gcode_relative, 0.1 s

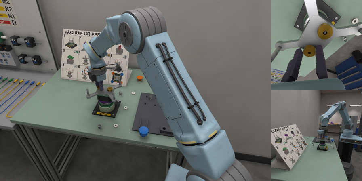R 592 -252 138, -1 0 -100, -89 45 1, 31. Base. Camera 149 261 651, 35 -70 -62, -89 -46 2

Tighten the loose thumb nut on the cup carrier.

G91 G1 X-0.1 Y-3.0 Z-1.0 A-0.1 B0.1 C10.9 S31.3
